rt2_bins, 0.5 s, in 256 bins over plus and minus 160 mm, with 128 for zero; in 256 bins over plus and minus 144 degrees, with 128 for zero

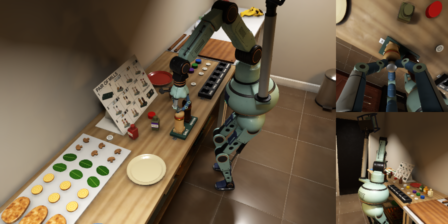R 378 366 168, 0 1 -100, -37 -93 -1, 20, tips 0 -18 146, 14 9 146, -17 9 147. Base. Camera 377 1540 1088, 4 -78 -63, -100 -4 -1

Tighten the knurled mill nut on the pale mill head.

0 128 128 128 128 128 121 246 128 128 128 130 129 129 127 130 129 128 128 128
